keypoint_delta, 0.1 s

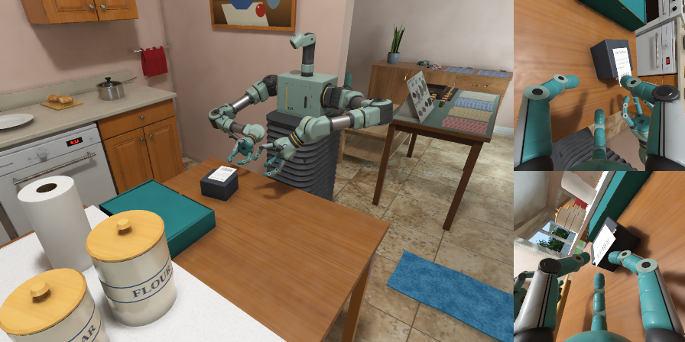R -108 615 1193, -41 13 -90, 5 99 12, 34, tips 0 -24 147, 21 12 147, -23 13 147. L 17 570 1043, -75 66 2, -66 -75 3, 69, tips 0 43 146, 37 -21 146, -37 -21 146. Base. Camera 710, -1 50 87, 100 1 0

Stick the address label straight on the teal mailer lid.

R496516491501497502498483497t500500499i499500500m502499500 L500500500497496500503503500t500500500i499500500m500500500 B500500500
